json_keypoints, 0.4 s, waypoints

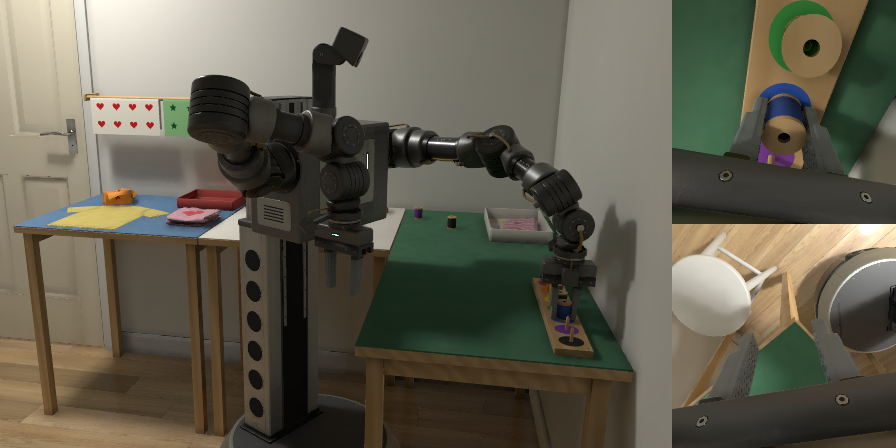R 389 -324 908, 0 0 -100, -100 0 0, 51. L 668 113 792, 0 0 -100, 87 49 0, 31. Base. Camera 1135 -1224 1332, -63 74 -25, 76 65 1
{"right": {"points": [388.9, -323.8, 1027.9, 424.1, -324.4, 907.9, 353.6, -324.3, 908.0]}, "left": {"points": [668.7, 112.7, 911.8, 690.1, 125.5, 791.7, 646.1, 100.6, 791.9]}, "base": [0.0, 0.0, 0.000]}

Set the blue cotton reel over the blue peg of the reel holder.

{"right": {"points": [389.7, -324.3, 1027.8, 424.8, -324.9, 907.7, 354.3, -324.8, 907.8]}, "left": {"points": [668.1, 112.7, 911.8, 697.9, 130.1, 791.9, 638.4, 96.1, 791.7]}}
